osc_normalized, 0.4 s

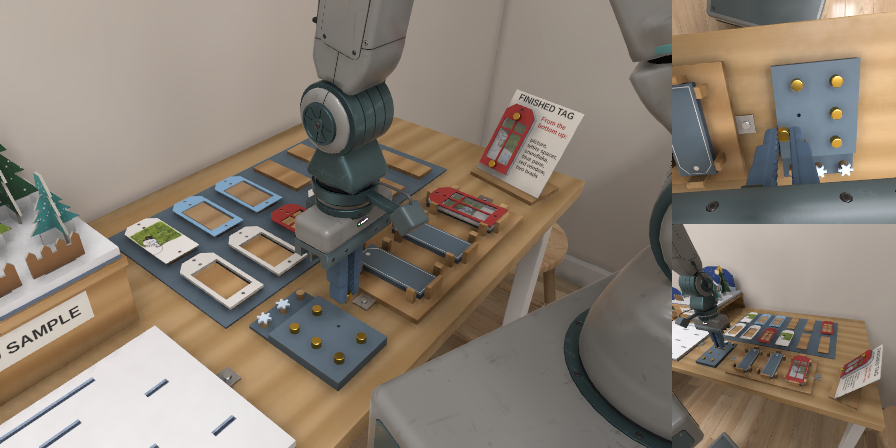R 360 127 58, 0 -1 -100, -33 94 -1, 10. Base. Camera -57 378 496, 71 -41 -58, -49 -87 1

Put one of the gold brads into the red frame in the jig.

[0.269, -0.501, 0.066, 0.000, 0.000, 0.000, 0.99, 0.000, 0.000, 0.000]
